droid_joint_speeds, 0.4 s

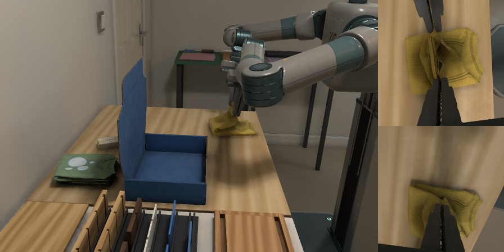R joints 75 33 -83 130 -107 83 1, 464 -47 93, 9 25 -96, -99 -6 -11, 3. L joints 76 35 -84 134 70 -85 13, 455 67 91, 13 -22 -97, -99 -11 -11, 3. Torso joints 704. Base. Camera 581 1382 557, 4 -93 -37, -100 -5 3

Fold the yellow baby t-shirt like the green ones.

[-0.10, 0.01, -0.13, 0.19, -0.30, 0.01, 0.21, 0.96, -0.10, -0.04, -0.13, 0.17, -0.29, -0.04, 0.22, 1.00, -0.001, 0.000, 0.000, 0.000]
